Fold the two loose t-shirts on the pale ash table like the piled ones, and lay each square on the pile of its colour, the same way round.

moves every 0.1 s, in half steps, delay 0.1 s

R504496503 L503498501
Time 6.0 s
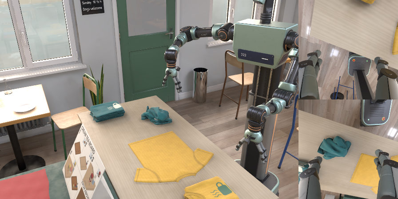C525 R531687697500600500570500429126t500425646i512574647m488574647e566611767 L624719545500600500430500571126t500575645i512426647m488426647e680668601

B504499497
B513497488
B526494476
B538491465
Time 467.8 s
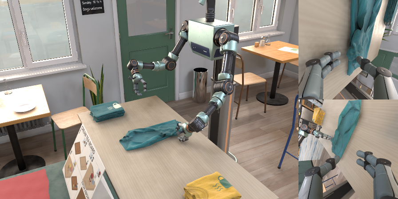C525 R479706722530569434431563535040t500471646i512528647m488528647e533676793 L540745637463567564466426558038t500528646i512473646m488473647e611672653

L497502511
L498502510
L500502509
hold
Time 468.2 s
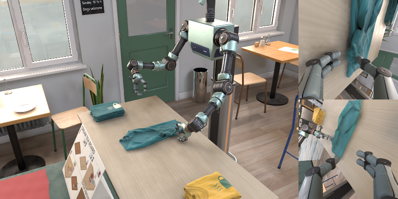C525 R479706722530569434431563535040t500471646i512528647m488528647e533676793 L539746639463567564466426558038t500528646i512473646m488473647e611673654

hold
L501498502
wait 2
L499498507
L496498514
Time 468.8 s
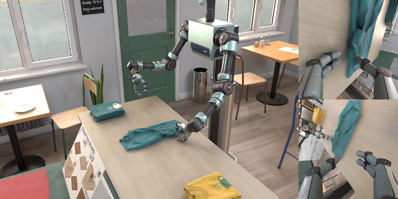C525 R479706722530569434431563535040t500471646i512528647m488528647e533676793 L539746639463567564466426558038t500528646i512473646m488473647e611673654

L494498519
L492496520
L492498523
L492498523
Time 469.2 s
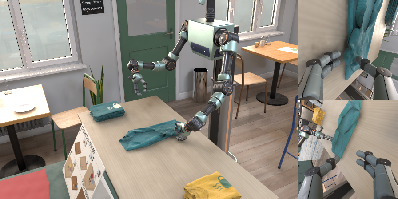C525 R479706722530569434431563535040t500471646i512528647m488528647e533676793 L537746643463567564466426558038t500528646i512473646m488473647e611674657

L492498520
L495498516m500501500
Lt500496499i500503499m500504499
Lt500490497i500507498m500508498
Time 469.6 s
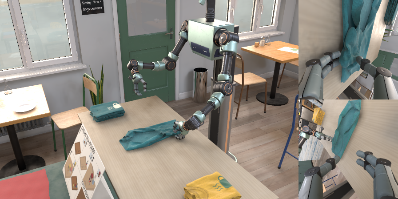C525 R479706722530569434431563535040t500471646i512528647m488528647e533676793 L536747646463567564466426558037t500528646i512473646m488473647e612676658

L504498498t500482494i500513496m500513496
L503500496t500478491i500517495m500517494
L503500496t500482493i500515496m500515495
L504500498t500489496i500511497m500511497
